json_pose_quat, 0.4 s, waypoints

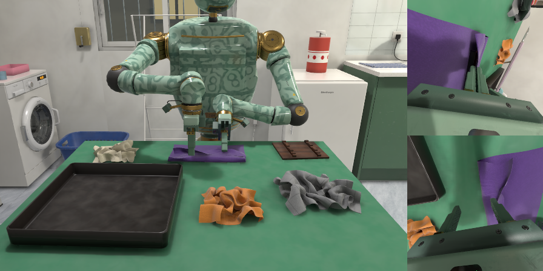R 494 -52 65, 6 -1 -100, -100 -6 -6, 69. L 421 57 31, 82 2 -58, 58 2 82, 2. Base. Camera 1461 57 479, -93 -7 -36, -7 100 -1
{"right": {"position": [0.494, -0.052, 0.065], "rotation": [0.018, -0.728, 0.685, -0.025], "gripper": 0.069}, "left": {"position": [0.421, 0.057, 0.031], "rotation": [0.322, 0.619, 0.637, 0.328], "gripper": 0.002}, "base": [0.000, 0.000, 0.000]}

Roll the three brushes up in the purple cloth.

{"right": {"position": [0.500, -0.052, 0.043], "rotation": [-0.008, -0.728, 0.685, -0.003]}, "left": {"rotation": [0.319, 0.621, 0.639, 0.325], "gripper": 0.001}}
